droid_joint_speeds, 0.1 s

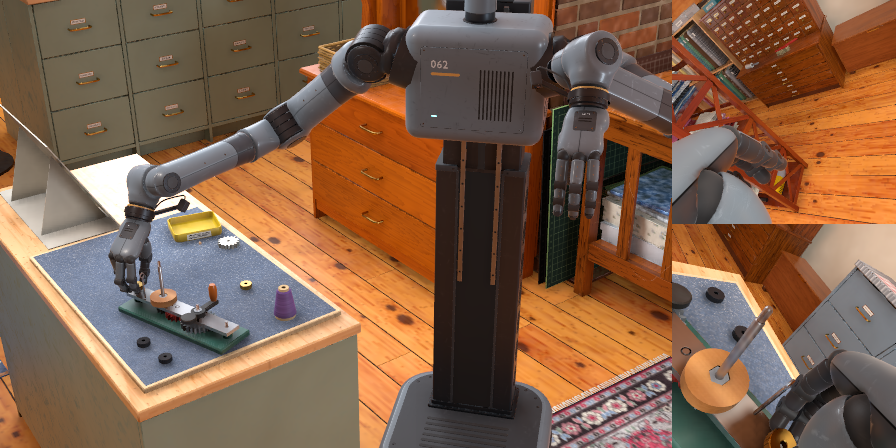R joints -14 46 25 81 62 -54 -26, 413 -667 71, -1 0 -100, 99 -12 -1, 19, tips 17 29 123, 25 65 124, 6 65 124, -13 41 58. L joints 44 64 -19 128 59 -98 53, 564 219 442, 0 1 -100, -100 1 0, 96, tips 17 13 122, 29 -106 123, 6 -107 125, -18 -107 121. Torso joints 720. Base. Camera 1977 254 1094, -85 -26 -45, -27 96 -3

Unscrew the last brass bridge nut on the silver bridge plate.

[0.02, 0.05, 0.02, -0.07, 0.17, -0.11, -0.29, 0.96, 0.000, 0.000, 0.000, 0.000, 0.000, 0.000, 0.000, 0.000, 0.000, 0.000, 0.000, 0.000, -0.04, 0.02, 0.04, 0.03, 0.01, 0.01, 0.00, 0.00, 0.000, 0.000, 0.000, 0.000, 0.000, 0.000, 0.000, 0.000, 0.000, 0.000, 0.000, 0.000, 0.002, 0.000, 0.000, 0.00]
